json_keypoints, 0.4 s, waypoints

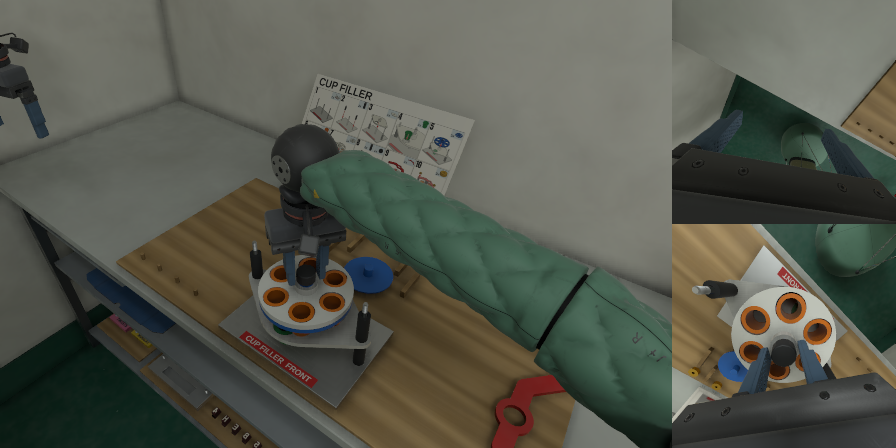R 617 -262 158, 0 0 -100, -62 78 0, 39. L 714 404 238, 0 0 -100, 0 -100 0, 110. Base. Camera 167 -450 647, 75 24 -62, 33 -94 4
{"right": {"points": [616.4, -262.5, 278.4, 635.0, -285.3, 158.4, 598.6, -239.5, 158.3]}, "left": {"points": [714.1, 404.4, 357.8, 713.8, 339.4, 237.8, 713.9, 469.4, 237.7]}, "base": [0.0, 0.0, 0.000]}

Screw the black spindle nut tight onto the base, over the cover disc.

{"right": {"points": [616.9, -262.6, 278.3, 633.2, -276.4, 158.3, 601.1, -248.5, 158.3]}, "left": {"points": [714.2, 404.3, 357.7, 713.9, 339.4, 237.7, 714.0, 469.4, 237.7]}}
